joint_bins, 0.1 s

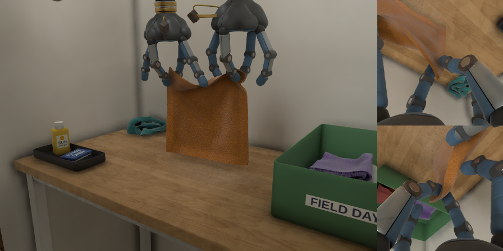R joints 0 2 -8 103 1 -100 20, 565 -173 266, 7 2 -100, 97 -21 7, 0, tips 0 -6 176, 59 0 179, 0 14 180, -65 0 179. L joints -57 8 37 94 -6 -96 6, 567 35 245, 7 0 -100, -97 23 -7, 2, tips 0 10 179, 129 0 171, 4 -12 180, -116 0 177. Torso joints 755. Base. Camera -181 -481 339, 83 50 -25, 52 -86 0

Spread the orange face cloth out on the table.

128 128 128 128 128 128 128 0 128 128 128 128 128 128 128 128 128 128 128 128 128 128 128 128 128 128 128 0 128 128 128 128 128 128 128 128 128 128 128 128 128 128 128 128
